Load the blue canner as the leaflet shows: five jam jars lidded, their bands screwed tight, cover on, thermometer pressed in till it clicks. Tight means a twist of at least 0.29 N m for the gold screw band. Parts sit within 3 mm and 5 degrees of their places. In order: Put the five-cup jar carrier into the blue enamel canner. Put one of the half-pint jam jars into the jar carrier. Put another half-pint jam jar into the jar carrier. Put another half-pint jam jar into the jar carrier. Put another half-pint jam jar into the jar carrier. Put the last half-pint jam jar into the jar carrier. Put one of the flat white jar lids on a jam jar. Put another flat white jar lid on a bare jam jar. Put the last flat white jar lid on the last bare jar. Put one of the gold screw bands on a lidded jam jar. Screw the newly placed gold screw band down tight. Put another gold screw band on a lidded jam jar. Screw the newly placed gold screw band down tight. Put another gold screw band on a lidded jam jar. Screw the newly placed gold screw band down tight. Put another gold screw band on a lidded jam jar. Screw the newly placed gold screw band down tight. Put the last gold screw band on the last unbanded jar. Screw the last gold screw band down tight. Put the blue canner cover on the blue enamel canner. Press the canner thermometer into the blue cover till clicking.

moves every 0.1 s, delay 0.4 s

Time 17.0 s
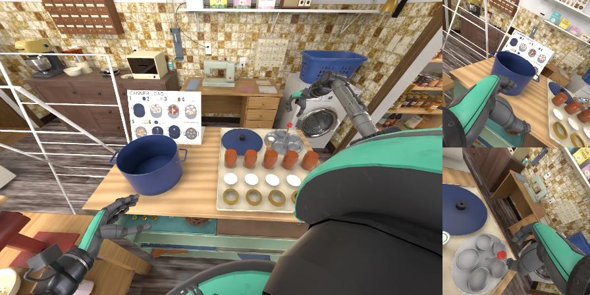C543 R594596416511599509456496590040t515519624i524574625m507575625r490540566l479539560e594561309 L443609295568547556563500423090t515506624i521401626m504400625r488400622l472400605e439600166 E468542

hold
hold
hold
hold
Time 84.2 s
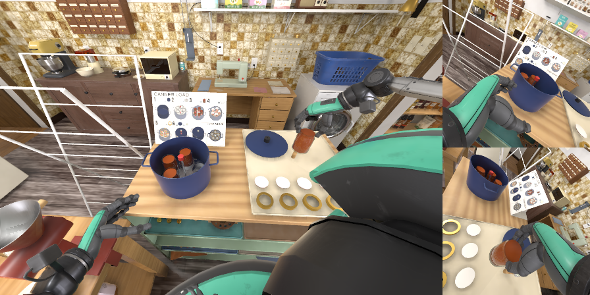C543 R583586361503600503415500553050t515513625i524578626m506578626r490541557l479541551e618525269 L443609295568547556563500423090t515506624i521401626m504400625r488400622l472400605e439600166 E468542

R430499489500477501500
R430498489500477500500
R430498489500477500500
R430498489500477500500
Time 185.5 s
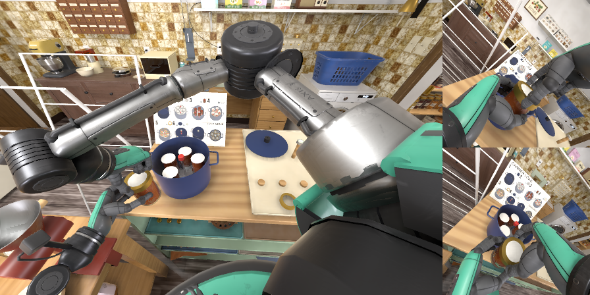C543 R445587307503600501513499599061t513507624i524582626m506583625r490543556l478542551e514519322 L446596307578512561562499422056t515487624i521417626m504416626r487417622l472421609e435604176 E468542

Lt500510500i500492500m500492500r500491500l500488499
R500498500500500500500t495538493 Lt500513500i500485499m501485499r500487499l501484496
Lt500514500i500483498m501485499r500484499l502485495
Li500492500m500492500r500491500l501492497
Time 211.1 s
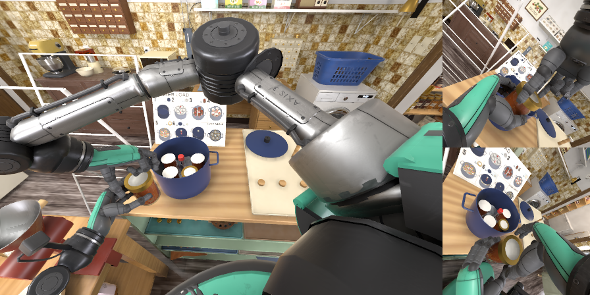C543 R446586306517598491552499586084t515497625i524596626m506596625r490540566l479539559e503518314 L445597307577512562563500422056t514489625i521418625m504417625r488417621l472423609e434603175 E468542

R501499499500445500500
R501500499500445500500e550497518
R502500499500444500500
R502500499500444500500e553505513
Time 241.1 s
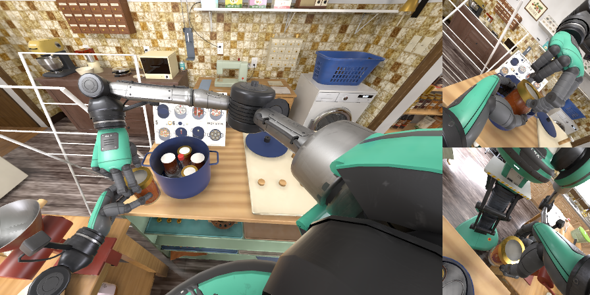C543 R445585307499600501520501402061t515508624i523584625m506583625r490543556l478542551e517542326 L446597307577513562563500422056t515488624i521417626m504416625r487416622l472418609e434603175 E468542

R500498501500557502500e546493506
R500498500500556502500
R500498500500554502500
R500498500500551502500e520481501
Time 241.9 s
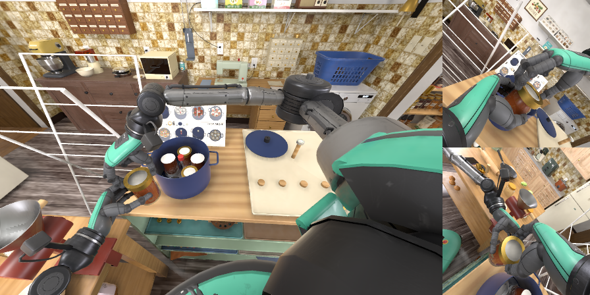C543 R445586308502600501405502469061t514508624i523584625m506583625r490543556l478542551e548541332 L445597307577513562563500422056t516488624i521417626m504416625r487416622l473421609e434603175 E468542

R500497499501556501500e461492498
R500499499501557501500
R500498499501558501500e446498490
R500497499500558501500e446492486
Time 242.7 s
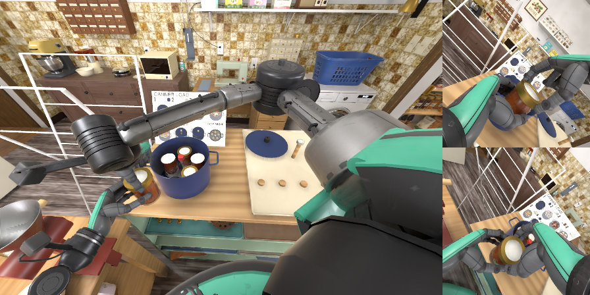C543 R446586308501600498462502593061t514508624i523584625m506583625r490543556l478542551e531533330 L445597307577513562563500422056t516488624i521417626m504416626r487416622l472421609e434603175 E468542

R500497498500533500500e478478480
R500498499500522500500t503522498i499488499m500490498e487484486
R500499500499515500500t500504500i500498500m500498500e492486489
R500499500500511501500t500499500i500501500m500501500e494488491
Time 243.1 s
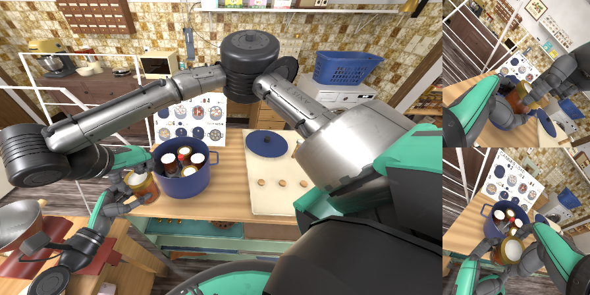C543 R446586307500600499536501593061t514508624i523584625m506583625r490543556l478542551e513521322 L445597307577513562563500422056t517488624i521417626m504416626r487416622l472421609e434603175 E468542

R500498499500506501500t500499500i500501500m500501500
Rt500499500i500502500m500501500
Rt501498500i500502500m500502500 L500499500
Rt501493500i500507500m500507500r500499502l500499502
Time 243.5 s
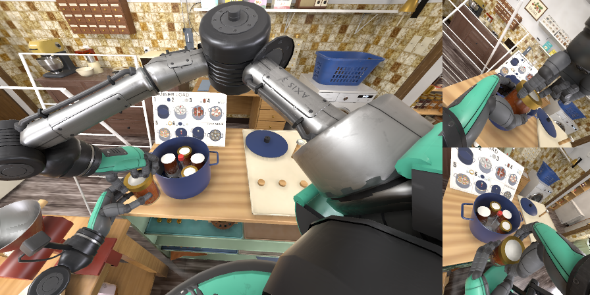C543 R446587307500600499563501578063t514507624i524585625m506584625r490543556l478542551e506514315 L445597307577513562563500422056t516488624i521417625m504416626r487416622l472421609e434603175 E468542

Rt501490500i500511500m500512500r500497504l500499503
Rt501493500i500508500m500509500r500498507l501497504
Ri500503500l501499505
Rt500501500r500500504
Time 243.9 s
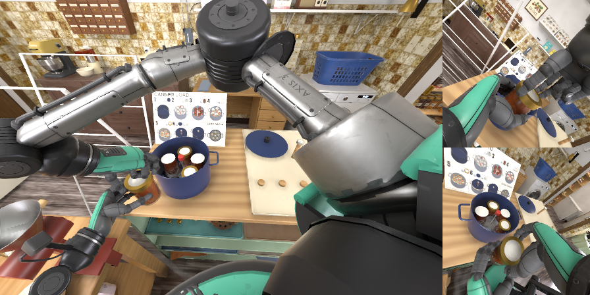C543 R446586307500600499565501576068t514504624i524588625m506587625r490543556l478542551e505513314 L445597307577513562563500422056t515488624i521417625m504416626r487416622l472421609e434603175 E468542

Rr500500502l500500503
R500499500500497500500r500500502
R500499500500488500500r500500502l500500502
R500500500500476500500
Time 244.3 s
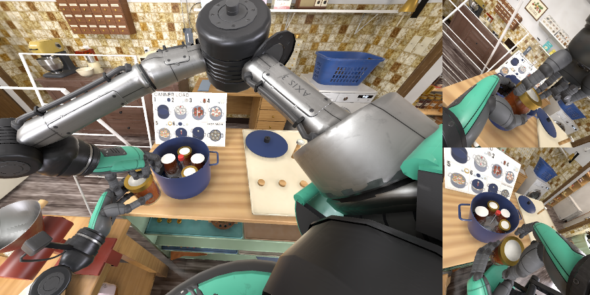C543 R446586307500600499565501576086t515496624i524597626m507597626r490541563l479539556e505513314 L445597307577513562563500422056t515488624i521417625m504416626r487416622l472421609e434603175 E468542

R500500500500462499500
R500500499501452499500e526487510
R500499499501447500500
R500499499500445500500e541490515
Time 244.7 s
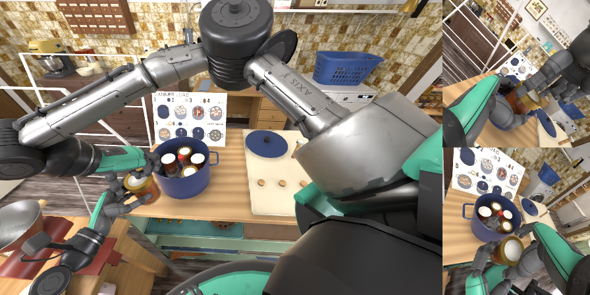C543 R446586307500600499557501582084t515497624i524596626m507597626r490541566l478539559e506512315 L445597307577513562563500422056t515488624i521417625m504416626r487416622l472421609e434603175 E468542

R500499500500445499500
R500500500501445499500 Lt501455486i500524496l499501500
R500500500500444500500e550506515
R501500500500445500500
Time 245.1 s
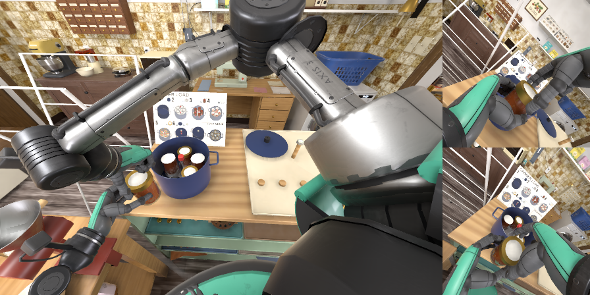C543 R446586307501600499502501600084t515497624i524596626m506597626r490541566l478539559e516508319 L445597307577513562563500422056t515488624i521417625m504416626r487416622l472421609e434603175 E468542

R501500500500449500500
R501501500500452500500e529505504
R500501501499456499500
R499499501499459500500
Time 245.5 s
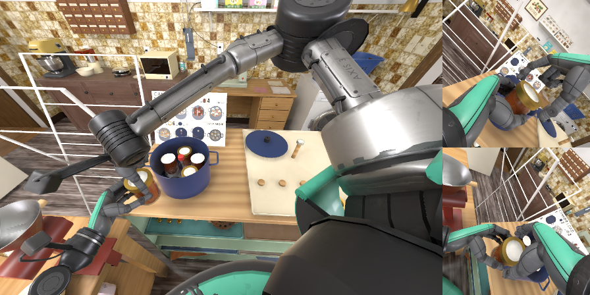C543 R446586307502600500424502565084t515497624i524596626m506597626r490541566l478539559e534508325 L445597307577513562563500422056t514488624i521417625m504416626r487416622l472421609e434603175 E468542

R499499500499461500500e508527509
R499500500499460500500e502545512 Lt503455486m501516496l501501500
R500501500499458499500e496555512
R501501501499454499500
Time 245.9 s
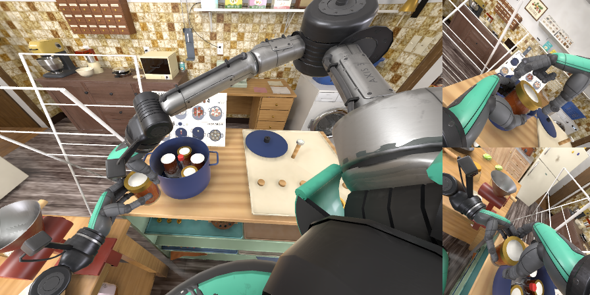C543 R446587307502600501400502505084t515497624i524596626m506597626r490541566l478539559e546511327 L445597307577513562563500422056t514488624i521417625m504416626r487415622l472420609e433603175 E468542

R500500500500449499500
R499501499500445499500t500502500m500499500
R499500498500444499500t500513501i499494501m500494500r500500499l501500499e453513494
R499500498500444499500t500504500i500496500m500496500r500499500l501500500 Le501502500
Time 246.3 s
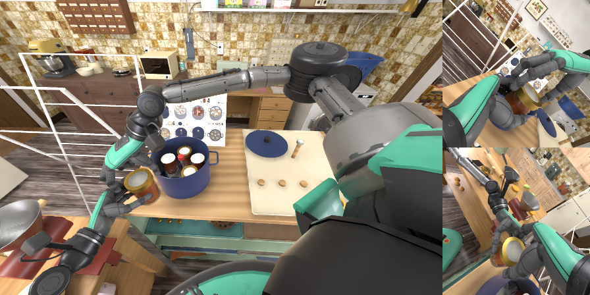C543 R446586306501600501414502449084t515497624i524596626m506597626r490541566l478539559e548526331 L445597307577513562563500422056t514488624i521417625m504416625r487415622l472420609e434603175 E468542

R499499499500446499500t500503500i500499500m500498500e451501487
R500501499500453498500t500510500i500496500m500495500r500500498l500500499 Le501503500
R500498500501464498500t501525499i499488501m500488499r500500497l500500497
R500498499501477499500t502535496i499482500m500483498r500500497
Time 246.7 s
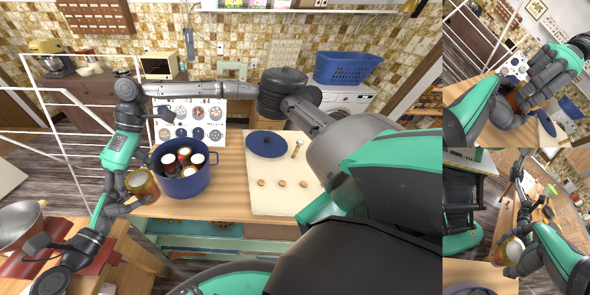C543 R445587307499600501472501404075t515503625i523594626m506594626r490541566l479539559e534537331 L445598307577513562563500422056t514488624i521417626m504416625r487415622l472420609e434603175 E468542

Rt501531495r500500497l501500498 Lt506455486l499501501
R500501499501497499500t501533493i499484498m500485497r500500497l501501498
Rt501534493m499485497l501501498
R500500499r500500497l500500498
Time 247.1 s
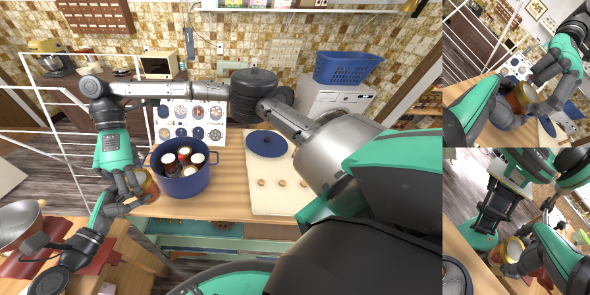C543 R445586307499600500527501404065t516509625i523588626m506588625r490540564l479540558e518536326 L445597307577513562563500422056t513488624i521418625m504416625r487415622l472420609e434603175 E468542

R500500498501504500500l500500498
R499500498501512500500
R499500498501523500500t500534493r500501498l500501498
R499500498500535500500
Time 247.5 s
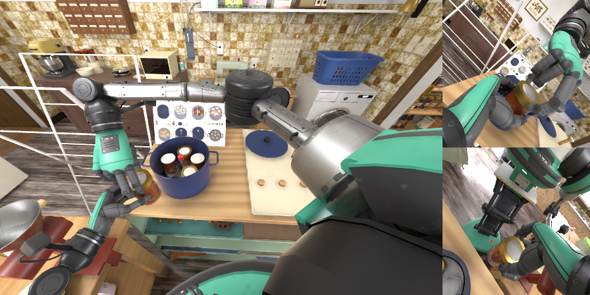C543 R445586307499600500536500407061t517510625i524586626m506586625r490540561l479540555e515536325 L445597307577513562563500422056t514488624i521418625m504416625r487416622l472421610e434603175 E468542

R500500499500543501500e536498513 Lt506455486r500506499l501501500
R500501499500548501500t501534493i499486499r500501499l500501499
R499500499500550501500e543493510
R499501499499550501500
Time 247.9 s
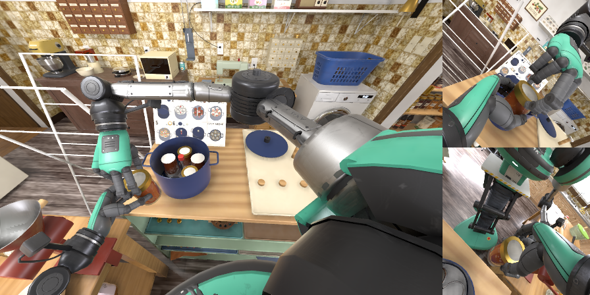C543 R445586306499600501516501401061t516509625i524586626m506586625r490540558l479541552e518537326 L445597307577512562563500422056t514488624i521418625m504416625r487416622l471421610e434603175 E468542

R499500500499550502500r499501499e536484503
R498499500499550502500
R499499500500549502500
R500502500500545502500
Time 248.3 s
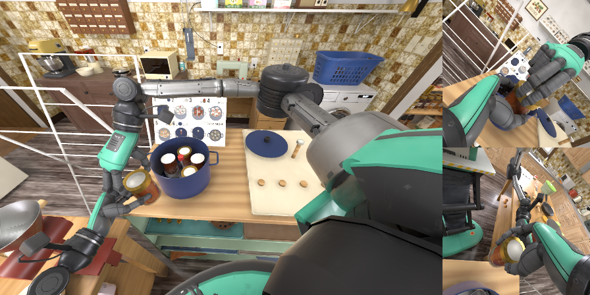C543 R445586306500600502459502409061t515509625i524586626m506586625r490541557l478542551e534535331 L445597307577513562563500422056t515488624i521417625m504417625r487416621l472422610e433603175 E468542

R499500501500543502500e507473495
R499500501500542501500e498482496
R499500501500543501500e492493498
R499499501500546501500t503534493m500486498r500501499 L501498500501500500500t502456486r501506500l500501500
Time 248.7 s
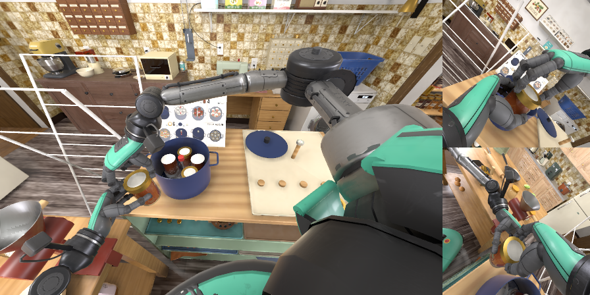C543 R445587307502600501407502463061t515509625i524585626m506586625r490542556l478542551e547528332 L445598307577513562563500422056t516488624i521417625m504416625r487416621l472422610e433603175 E468542

R499500502501548502500
R499500501501550501500
R500499501501550501500e459493493 L501498499
R500499501501543500500
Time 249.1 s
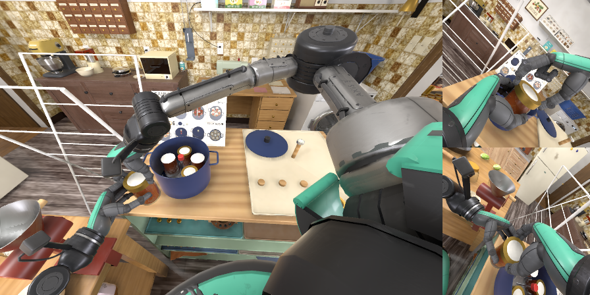C543 R445587307502600499402502522061t514509625i524585626m506586625r490542556l478542551e548520330 L445597307577513562563500422056t517487624i521417625m504416625r487416621l472422610e434603175 E468542

R500499501501534500500t505534493i498486499m500485498
R500501500500528500500e473498492 Lt500456486
R500500500500526500500e474494490
R500499500500525499500
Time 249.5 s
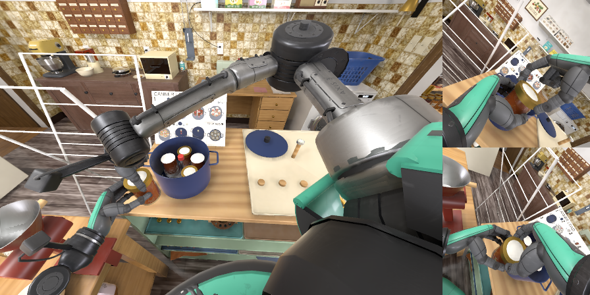C543 R445587307501600499432502573061t514510624i524586626m506587625r490543556l478542551e536519329 L445597307577512562563500422056t517488624i521417625m504416625r487417622l472422610e433603175 E468542

R500499500500525499500e477497490
R500500500500525500500
R500500501500525500500t508533494i498485499m499483498
R501499501500521500500t510532494
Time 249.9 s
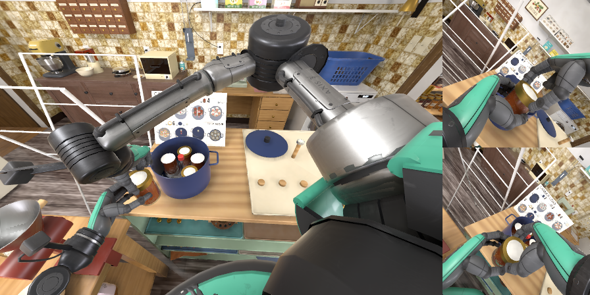C543 R445587307500600499468501595061t515510624i523586626m506587625r490543556l478542551e524517326 L445597307577512562563499422056t517488624i521417625m504417625r487417622l472422610e434603175 E468542

R501500500500515499500
R500500500500496500500t513533494m498482497 L500500500500500500500
R500499500
Rt513533494i497486499
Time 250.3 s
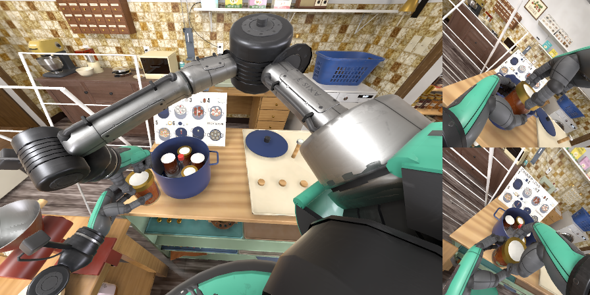C543 R445587307500600499505501600060t510511624i524585626m508588625r490543556l478542551e517517322 L446597307578513561562500421056t515488624i521417626m504416625r487416622l473421609e433603176 E468542

hold
hold
R499499500500498500500 Lt502470494i499516498m501510498r500504500l500502500
R500499500500495500500 L501500499t500493500i500504500m500502500r500501500l500501500
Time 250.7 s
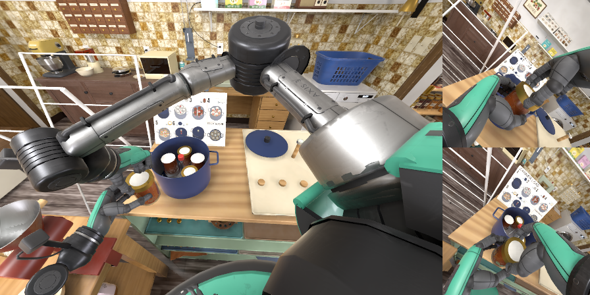C543 R445587307500600499503501600061t514511625i524585626m507588625r490543556l478542551e516518322 L445597307579513560561500421056t514488624i521418626m504416625r487416622l472420609e432603176 E468542

R500499500500493500500 Lt500501500i500499500m500499500r500499500l500499500
R500498500500493500500 Lt500501500i500499500m500499500r500499500l500498500
Lt500502500i500498500m500498500r500498500l500498500
R500499500500499501500t500533493m500486498 Lt500502500i500498500m500498500r500497500l500498500
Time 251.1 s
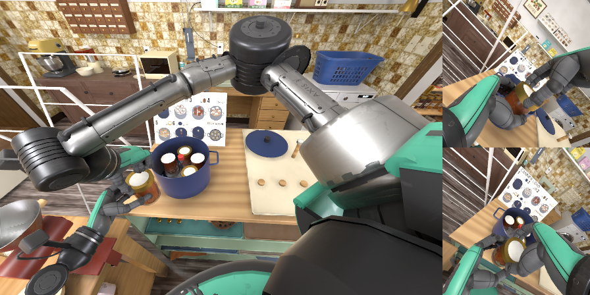C543 R445587307500600499501501600061t515511625i523585626m506588625r490543556l478542551e516517323 L445597307579513560561500421056t514488624i521417626m504416625r487416622l472420609e432603176 E468542

Rt497533493 Lt500507500i500494500m500494500r500493500l500490499
Lt501511499i500487499m500487499r501488500l500487497
R500498500500500500500t496532494 Lt501514500i500484500m500485500r501488500l500485495
R502498500500499500500 L500501499i500489500r500490500
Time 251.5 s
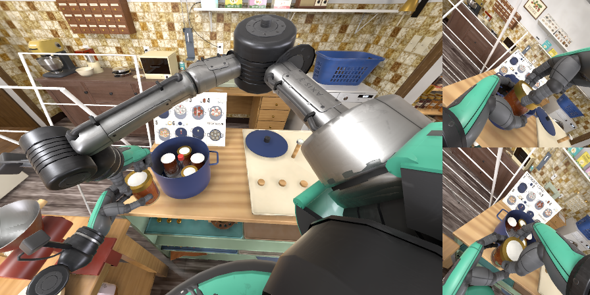C543 R445587307501600499492501600060t523511625i522585626m505586625r490543556l478542551e518517323 L446597307578513561562500421061t514490624i521415626m504414626r487414622l472418609e432603176 E468542

R508498505500496500500t497532493i500485499m501485497 L500503497498500502500i500497500m500496500l500495498
R515499513500491500500e525495508 L499506494496500504500i500503500m500502499r500499500l501500500
R522499526501482499500e545495513 L500509490494500507500i500503500r500502499l500501500
R523499538501472499500t498532493m501484497e561498514 L500512487493500509500m500502500
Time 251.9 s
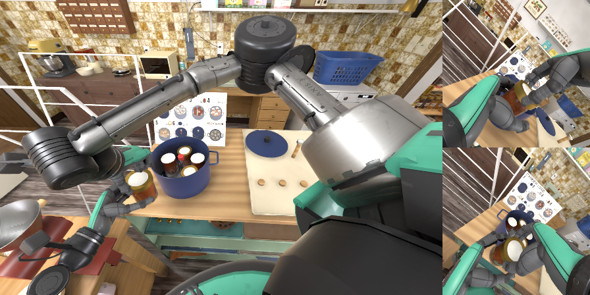C543 R445587307500600499492501600060t520511625i522586626m505587625r490543556l478542551e518517323 L446597307578513561562500421089t514503624i521399625m504400626r488401622l472403606e433603175 E468542

R513497547501462499500e565504511 L500515484491500511500
R500495551501456499500e557507506 L500516483491500512500l500499500
R491494548501457499500 L499515484491500511500
R488494541501462500500 L498513486492500509500
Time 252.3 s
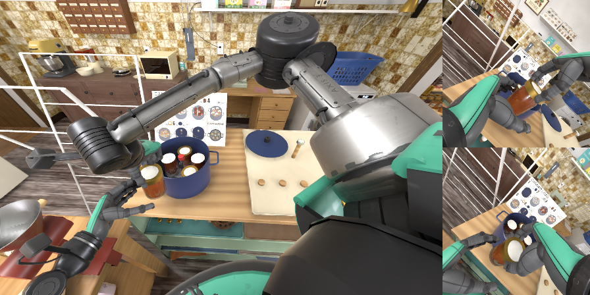C543 R451587314501600500474500597060t518511625i523586626m506587625r490543556l478542551e528516327 L445600304577521560562499421091t515506624i521400625m504400625r487399622l473401605e434602174 E468542

R489495530501472501500 L498509490494500507500
R492496520501482501500 L499506493496500505500
R496496510500491501500 L501503496
L501501498500500501500
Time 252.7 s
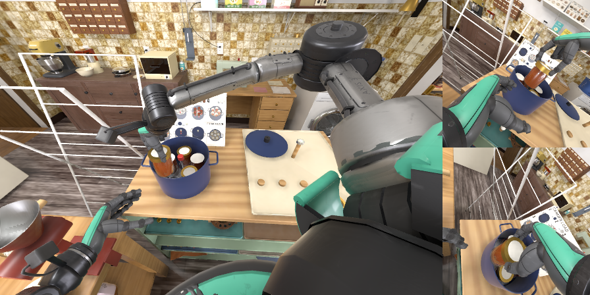C543 R451586333502600500425501566061t516511625i523586626m506588625r490543556l478542551e550519330 L445607297572540556562499422091t515506624i521400625m504400625r487400621l472400605e435600168 E468542

hold
hold
R500499499500500500500
hold
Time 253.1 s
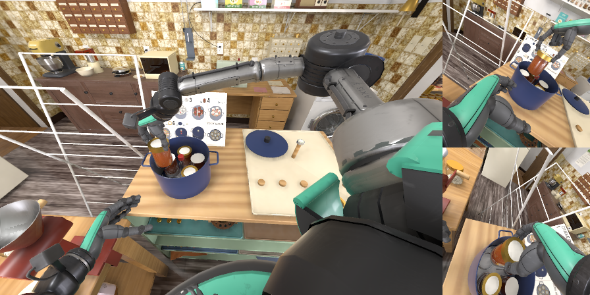C543 R448586341501600501412500547061t516511625i523586626m506588625r490543556l478542551e554522330 L444610295569547554562499422091t515506624i521400625m504400625r487400621l472400605e436599166 E468542

hold
R500498500
hold
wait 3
R500497499
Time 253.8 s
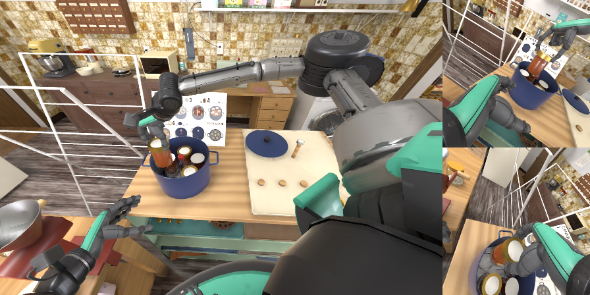C543 R448586341500600501412500547061t516511625i523586626m506588625r490543556l478542551e554522330 L444610295569547554562499422091t515506624i521400625m504400625r487400621l472400605e436599166 E468542

R501497498
hold
hold
hold
R500507500501500499500
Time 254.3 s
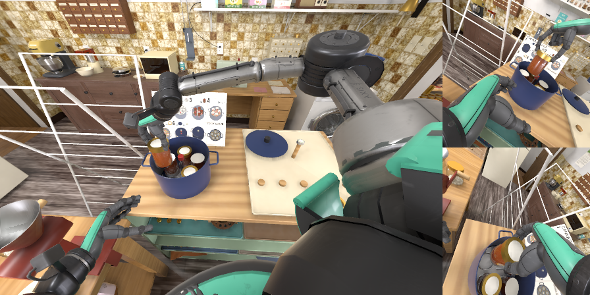C543 R448586341500600501412500547061t516511625i523586626m506588625r490543556l478542551e554522330 L444610295569547554562499422091t515506624i521400625m504400625r487400621l472400605e436599166 E468542

R500518499
R501533499502499499500e494508502
R501543499503499499500
R501551499 L500499500
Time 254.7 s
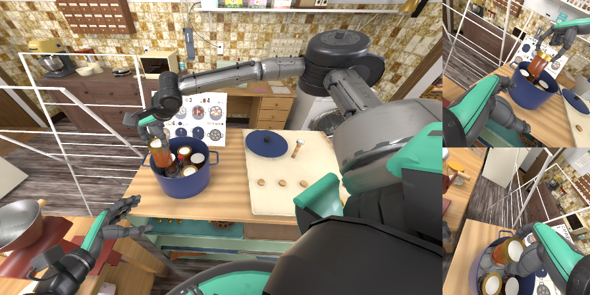C543 R448585340500600501412500547061t516511625i523586626m506588625r490543556l478542551e554522330 L444610295569547554562499422091t515506624i521400625m504400625r487400621l472400605e436599166 E468542

R500553500502500500500
R500546500
R500535500e491515501
R500523500e494509500
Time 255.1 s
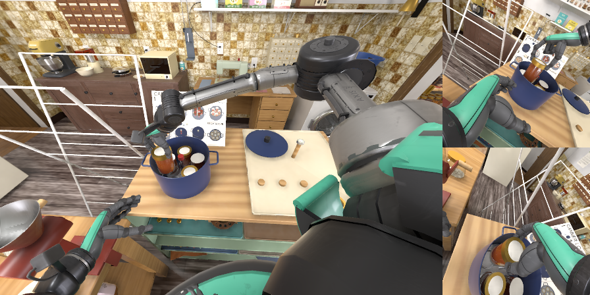C543 R449597340502600504412500547061t516511625i523586626m506588625r490543556l478542551e551525331 L444610295569547554562499422091t515506624i521400625m504400625r487400621l472400605e436599166 E468542

R501516499e497508500 Le500500500
R501512499
R501512499
R500510500
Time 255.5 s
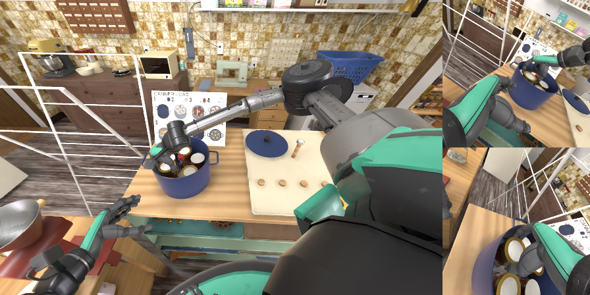C543 R449617340502600505412500547061t516511625i523586626m506588625r490543556l478542551e548535332 L444610295569547554562499422091t515506624i521400625m504400625r487400621l472400605e436599166 E468542

R500509500
R500505499
R500501499
hold
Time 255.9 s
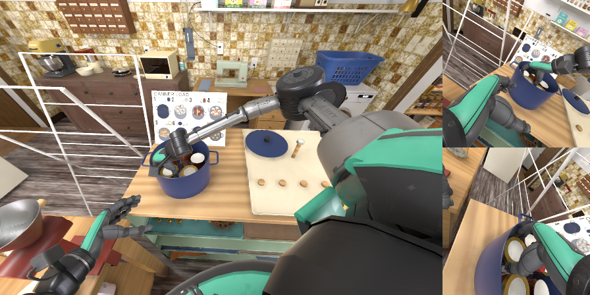C543 R449623340502600505412499547061t516511625i523586626m506588625r490543556l478542551e547538332 L444610295569547554562499422091t515506624i521400625m504400625r487400621l472400605e436599166 E468542

hold
hold
hold
hold
